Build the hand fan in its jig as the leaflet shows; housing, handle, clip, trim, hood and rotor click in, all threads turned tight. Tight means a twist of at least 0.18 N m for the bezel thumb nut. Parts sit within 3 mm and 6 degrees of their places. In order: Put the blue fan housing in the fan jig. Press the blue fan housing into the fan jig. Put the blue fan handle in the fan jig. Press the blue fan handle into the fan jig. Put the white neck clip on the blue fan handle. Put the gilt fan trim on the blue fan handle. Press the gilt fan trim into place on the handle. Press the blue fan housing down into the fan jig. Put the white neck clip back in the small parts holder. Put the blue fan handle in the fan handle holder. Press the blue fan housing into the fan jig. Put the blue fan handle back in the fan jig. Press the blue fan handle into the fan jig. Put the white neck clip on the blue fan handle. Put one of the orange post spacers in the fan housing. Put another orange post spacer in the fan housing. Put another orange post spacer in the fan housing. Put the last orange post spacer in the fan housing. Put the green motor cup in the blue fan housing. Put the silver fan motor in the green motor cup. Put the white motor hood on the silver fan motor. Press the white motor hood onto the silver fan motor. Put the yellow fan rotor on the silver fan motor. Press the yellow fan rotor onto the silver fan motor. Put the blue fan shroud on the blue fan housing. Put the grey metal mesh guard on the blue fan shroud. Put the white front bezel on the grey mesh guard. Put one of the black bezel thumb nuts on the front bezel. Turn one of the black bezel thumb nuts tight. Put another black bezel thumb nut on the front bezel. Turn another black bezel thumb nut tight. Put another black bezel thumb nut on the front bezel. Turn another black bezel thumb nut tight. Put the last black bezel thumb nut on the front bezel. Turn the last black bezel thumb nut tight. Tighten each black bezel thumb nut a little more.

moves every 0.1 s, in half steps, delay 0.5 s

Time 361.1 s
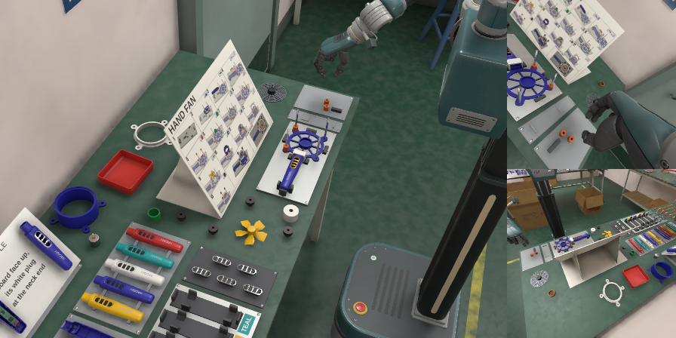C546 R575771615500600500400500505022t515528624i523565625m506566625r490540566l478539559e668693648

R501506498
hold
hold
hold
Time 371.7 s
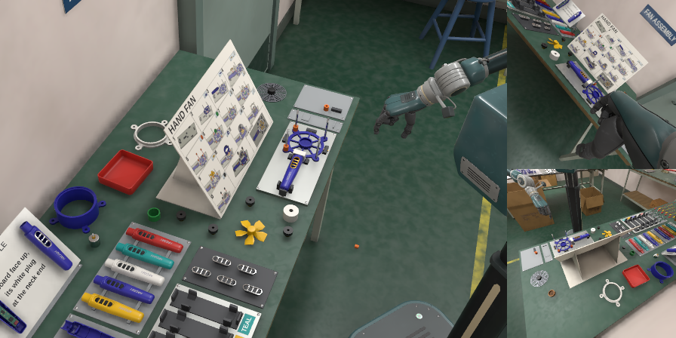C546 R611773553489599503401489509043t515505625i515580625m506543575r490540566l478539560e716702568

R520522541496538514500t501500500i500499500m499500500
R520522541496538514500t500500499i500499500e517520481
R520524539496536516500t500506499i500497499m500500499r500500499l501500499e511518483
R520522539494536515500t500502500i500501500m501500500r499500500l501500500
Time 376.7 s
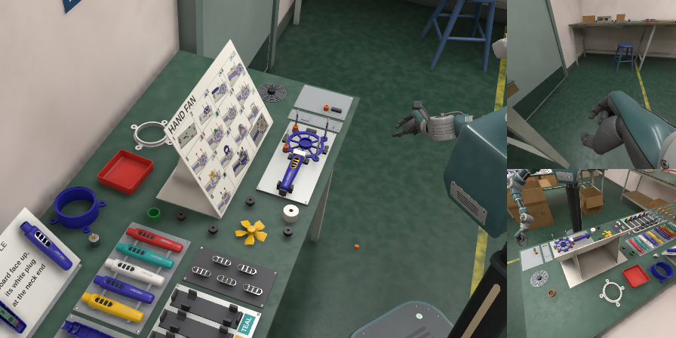C546 R640827614444579524539500592017t515525624i515569625m506543574r490540566l478539560e724751550

R501540498e502544501
R501546498e500546500
R499544497e500544500
R499544497e498544499
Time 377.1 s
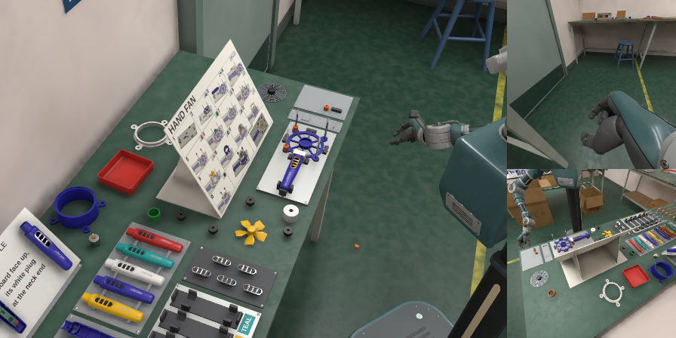C546 R640836614444579524539500592017t515525624i515569625m506543574r490540566l478539560e724760550

R498538499e500542500
R500540500e500542500
R501540498e500542500
R501540498e500542500
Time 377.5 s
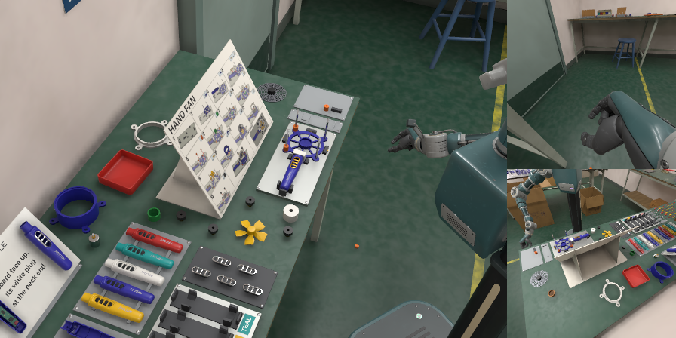C546 R640845614444579524539500592017t515525624i515569625m506543574r490540566l478539560e725770550

R499542497e500542500
R499540497e500542500
R499540497e500542500
R500540500e500542500
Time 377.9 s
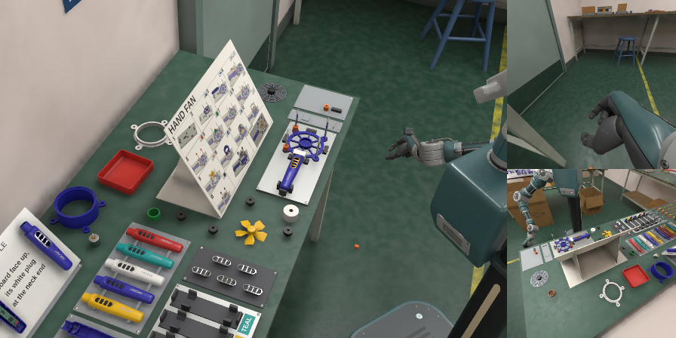C546 R640854614444579524539500592017t515525624i515569625m506543574r490540566l478539560e724779550

R500542500e500542500
R499540497e500542500
R499538497e502542501
R501542498e502544501
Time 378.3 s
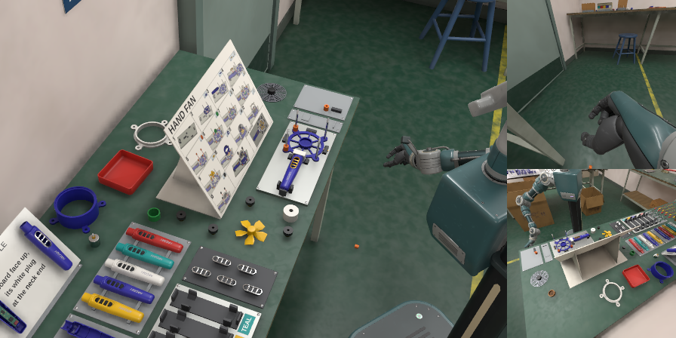C546 R640863614444579524539500592017t515525624i515569625m506543574r490540566l478539560e724787550

R500546500e500546500
R500544500e500546500
R499542497e500544500
R499538497e502542501
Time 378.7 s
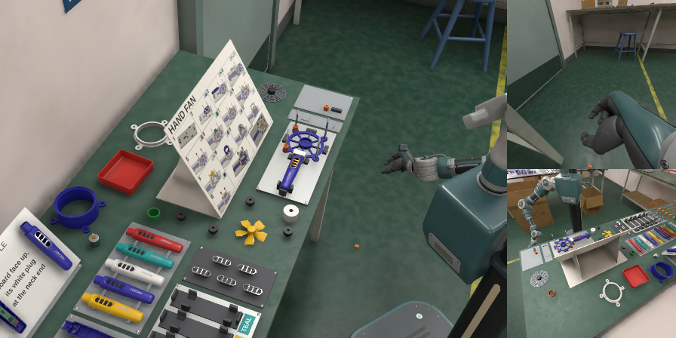C546 R640871614444579524539500592017t515525624i515569625m506543574r490540566l478539560e724796550

R498532499e504538502
R500524500e504530502
R501516498e502520501
R501508498
